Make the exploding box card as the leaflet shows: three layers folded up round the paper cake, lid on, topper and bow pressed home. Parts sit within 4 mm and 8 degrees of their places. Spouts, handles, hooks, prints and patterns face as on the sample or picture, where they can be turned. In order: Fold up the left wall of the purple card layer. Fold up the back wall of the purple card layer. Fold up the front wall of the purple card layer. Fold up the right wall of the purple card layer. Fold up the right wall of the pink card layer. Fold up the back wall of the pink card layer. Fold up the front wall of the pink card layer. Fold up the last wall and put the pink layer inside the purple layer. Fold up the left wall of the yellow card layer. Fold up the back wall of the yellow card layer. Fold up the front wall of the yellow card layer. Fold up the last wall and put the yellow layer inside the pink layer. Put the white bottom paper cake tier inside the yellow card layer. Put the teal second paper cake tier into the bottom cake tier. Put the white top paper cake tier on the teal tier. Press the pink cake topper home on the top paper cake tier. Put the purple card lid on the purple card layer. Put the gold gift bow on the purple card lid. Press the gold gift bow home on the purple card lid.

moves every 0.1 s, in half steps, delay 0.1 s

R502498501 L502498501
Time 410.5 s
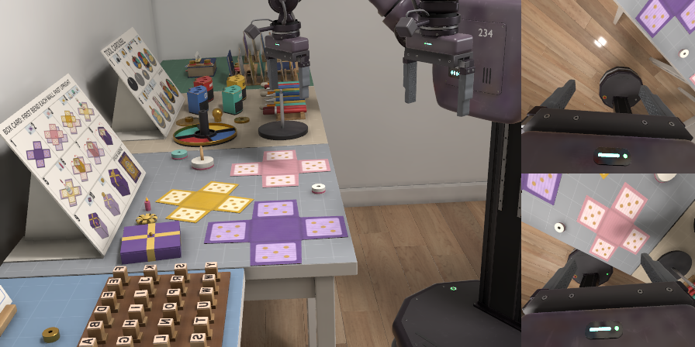C522 R511593611500600500444500583110e546517679 L574580522500600500444500583110e650508528

R502494501 L502496501
R502486501e498488495 L502486501e494488499
R502474501e498474495 L504472502e496474498
R504460502e498462495 L504460502e496462500
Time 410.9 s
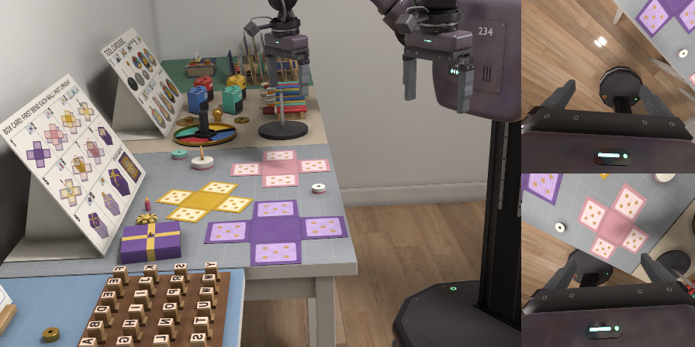C522 R511590611500600500444500583110e546514679 L574577522500600500444500583110e650505528

R504450502e501458494 L504452502e494458504
R502448501e501456494 L502450501e493458506
R502456501e499460493 L502456501e493460501
R502460501e498460495 L502460501e494460499
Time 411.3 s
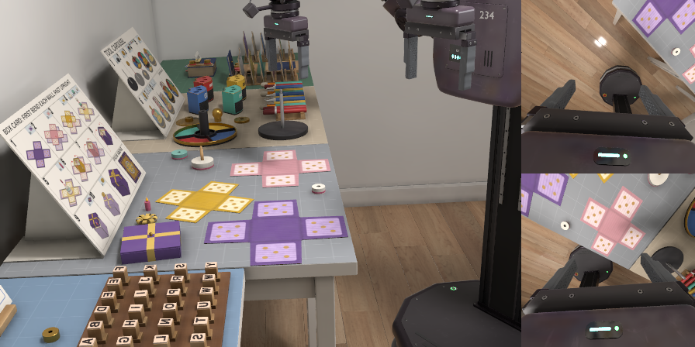C522 R511580612500600500444500583110e546504678 L574567522500600500444500583110e650496528

R502460501e498460495 L502460501e494460499
R504458502e498460495 L503460499e494460499
R504456502e498458495 L504456502e495460502
R503456499e499460493 L504456502e495460502
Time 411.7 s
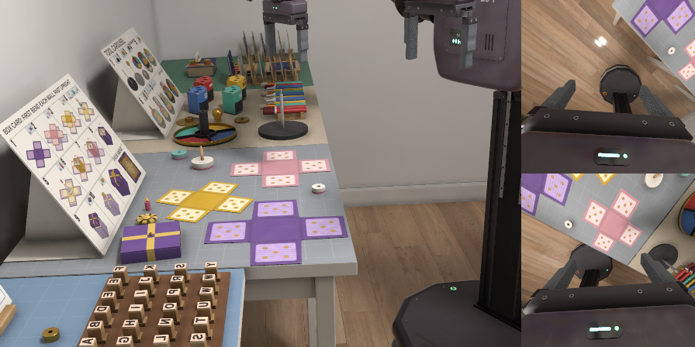C522 R511570612500600500444500583110e546495679 L574558522500600500444500583110e650487528

R503460499e499462493 L502460501e494462499
R502462501e496462494 L502462501e494462499
R502462501e498462495 L502462501e494462499
R502460501e498462495 L502462501e494462499
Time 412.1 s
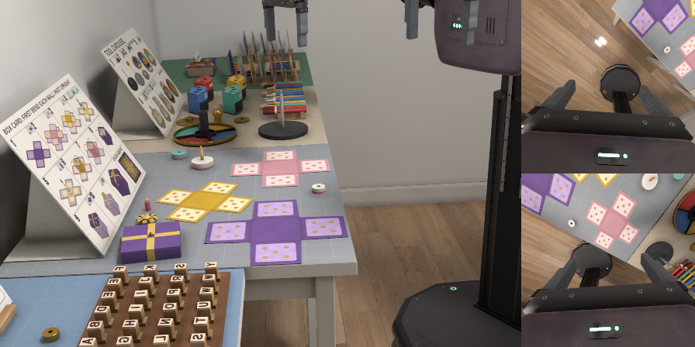C522 R511562611500600500444500583110e546486678 L574549522500600500444500583110e650478528

R504462502e498462495 L504462502e494462498
R504470502e495464496 L504470502e493464495
R504482502e495476496 L502482501e493476495
hold
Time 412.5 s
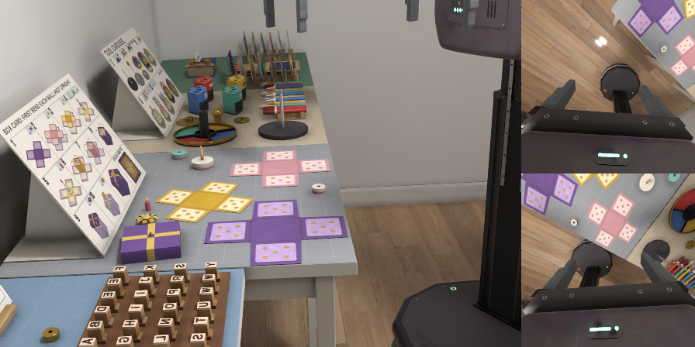C522 R511556611500600500444500583110e546479679 L574543522500600500444500583110e650470528

L502498501
hold
R502496501
hold
hold
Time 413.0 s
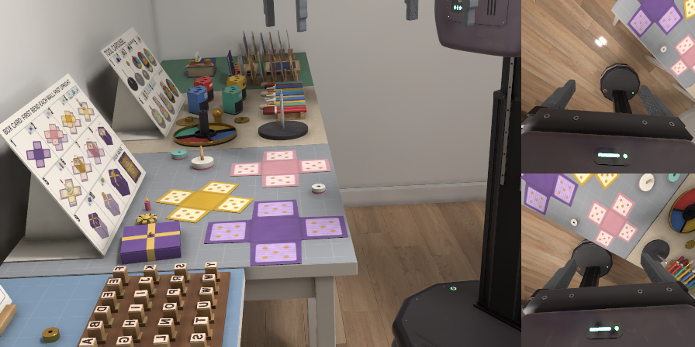C522 R511556611500600500444500583110e546479679 L574543522500600500444500583110e650470528

L500502500500504500500
L494510498500512500500
L486522496498522499500e474512489
L479532493498532499500e466520483
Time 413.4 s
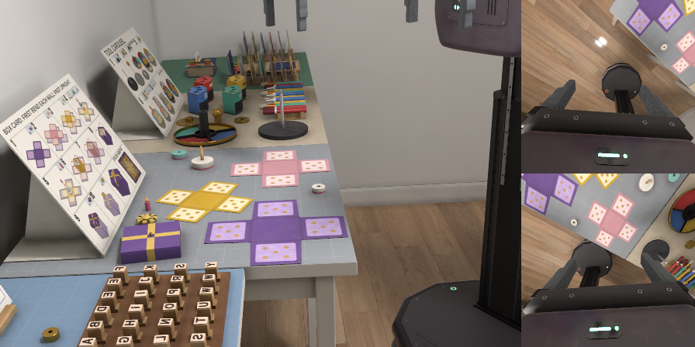C522 R511555611500600500444500583110e546479679 L572545521501600499452501587110e648472527

L473542493498540499500e460526483
L468554493496548498500e455532483
L465562496496556498500e450538481
L462570497498562499500e447544477
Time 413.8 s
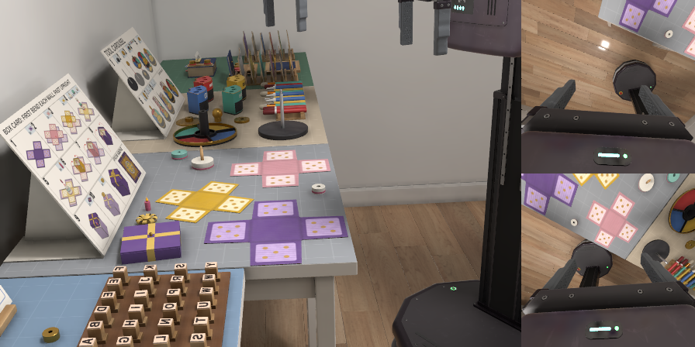C522 R511556611500600500444500583110e546479679 L565557520502600497486503599110e639478522

L461578499498566499500e447552477
L462588501498568499500e446558479
L465594505501570498500e446566479
L468596508501572498500e450570481
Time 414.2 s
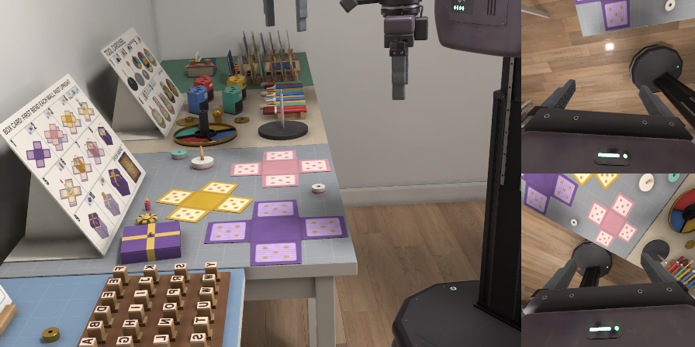C522 R511555611500600500444500583110e546479679 L556576520501600496537503593110e628490517

L472598510500572500500e455572483
L477596514500568500500e458574486
L482594516500564500500e463574491
L488590519503560499500e467572495
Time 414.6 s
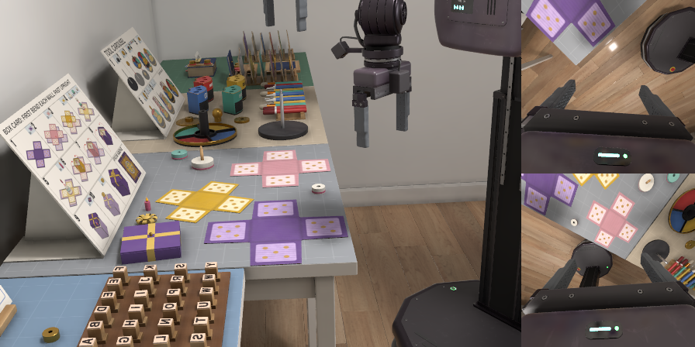C522 R511555611500600500444500583110e546479679 L550598522501600496578502562110e620506514

L492584518503554499500e473568497
L496574515500548500500e482562497
L500564515500540500500e485552500
L503552514500532500500e488542502
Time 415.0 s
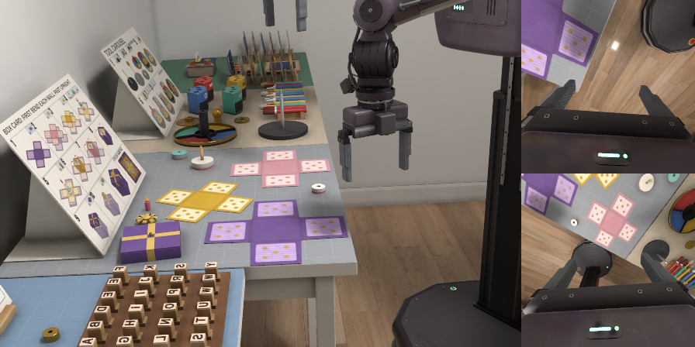C522 R511555611500600500444500583110e546479679 L548615526501600497596500529110e616519513

L503538512500524500500e490536502
L503524508500516500500e492526503
L503512503500508500500
hold
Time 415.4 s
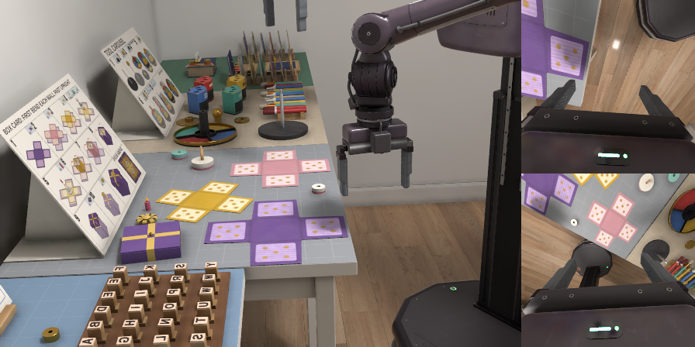C522 R511555611500600500444500583110e546479679 L548622528501600497599500516110e615524513

hold
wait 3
L504496500
hold
hold
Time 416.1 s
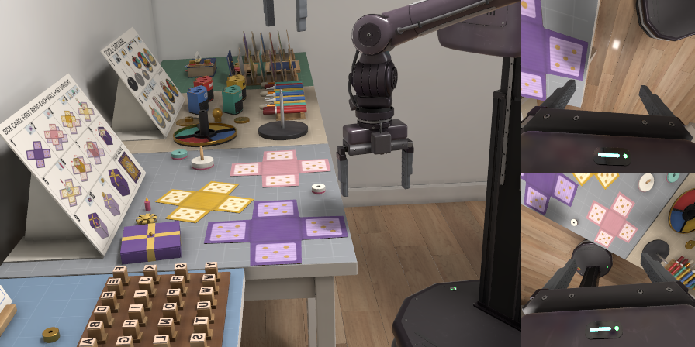C522 R511555611500600500444500583110e546479679 L549621528501600497599500516110e615524513

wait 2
R503502499500498500500
R505512493500492500500
R507522488500486500500e481514488
R508532482498482499500e475522487
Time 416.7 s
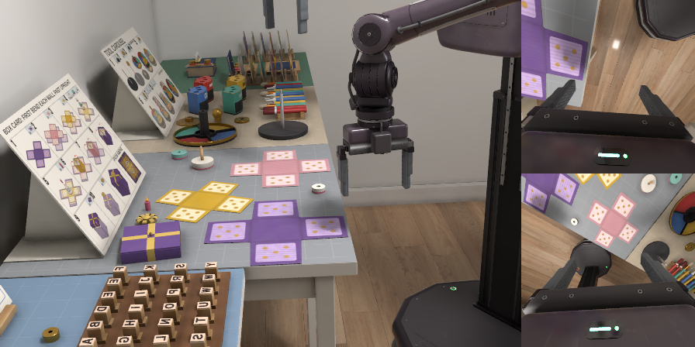C522 R512558610500600500439500579110e544480678 L549621528501600497599500516110e615524513

R510544476496476498500e472528484
R514552471496470498500e468536482
R519558467494466498500e465542481
R524564465493464497500e464548482
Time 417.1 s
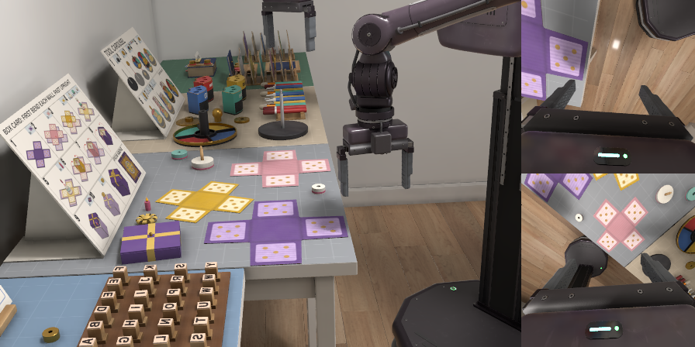C522 R514570604502600498424503564110e538487675 L548621528501600497599500516110e615524513

R527570462490462498500e464556482
R531572459487462499500e463564484
R536574457486460498500e464568487
R540572456484460497500e469570487
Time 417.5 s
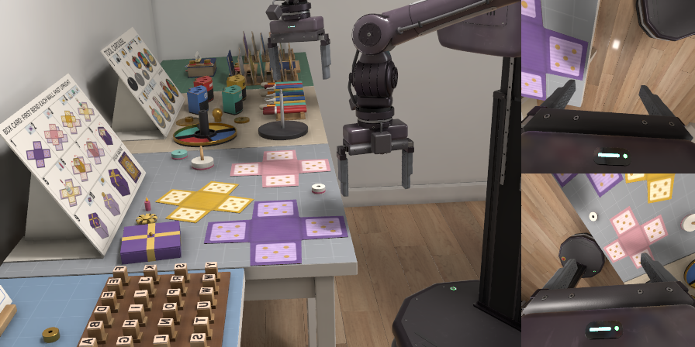C522 R520586594506599491408509538110e530501673 L548621528501600497599500516110e615524513

R542570457481464498500e473574491
R543566460480466500500e477578499
R544560462478468501500e482582501
R541556465477472503500e488576508
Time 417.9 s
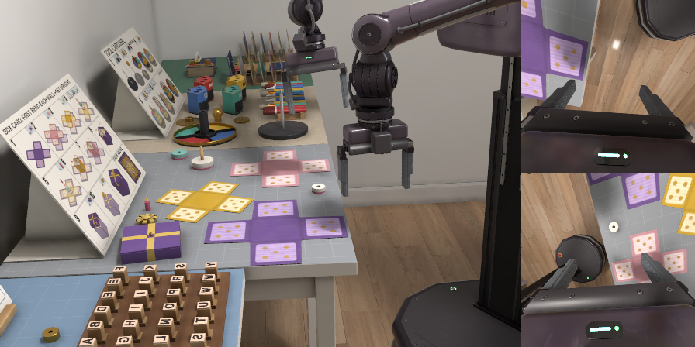C522 R529601585510597478401513511110e525517673 L549621528501600497599500516110e615524513

R538550468479476504500e492572509
R533544473481480505500e498572510 Le494504504
R531540478481484505500e501570513
R525534482482486506500e504562515
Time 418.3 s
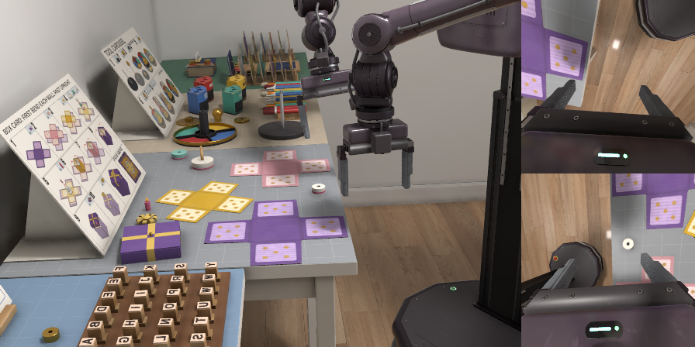C522 R536611579512593465401510493110e524533676 L548621528501600497599500516110e615524513

R520530489484490506500e508558512
R515524489486492507500e509548515
R513522495489494506500e510544513
R508518497491496505500e509534510
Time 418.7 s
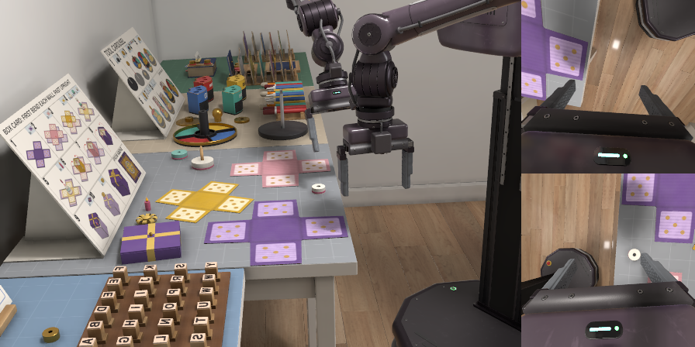C522 R540617577510590457401504486110e526544680 L549621528501600497599500516110e615524513

R507514499493498506500e508526508
R505508498496498505500e505518504
R504506502497498503500e504514500
R502504501e503510503
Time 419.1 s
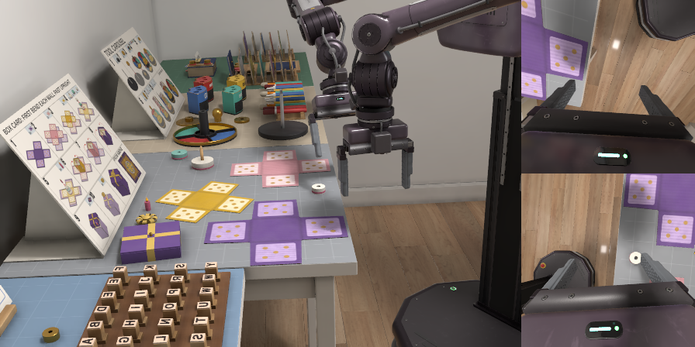C522 R540620576508588454401500484110e528548682 L549621528501600497599500516110e615524513

hold
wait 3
R504498502
R506496501
hold
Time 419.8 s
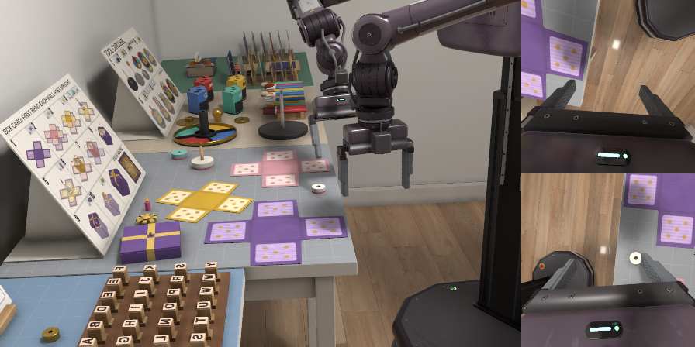C522 R540620577508588454401500484110e528548682 L549621528501600497599500516110e615524513

hold
hold
B501500500
B505503498
B512507494
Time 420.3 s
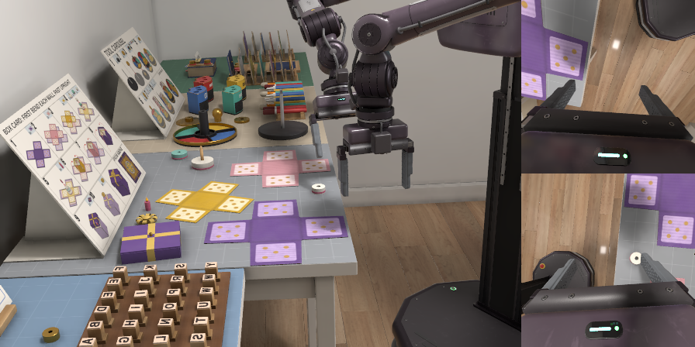C522 R541620576508588453401500484110e528548682 L548621528501600497599500516110e614524512

B521512491
B528515488
B534518485
B539521483
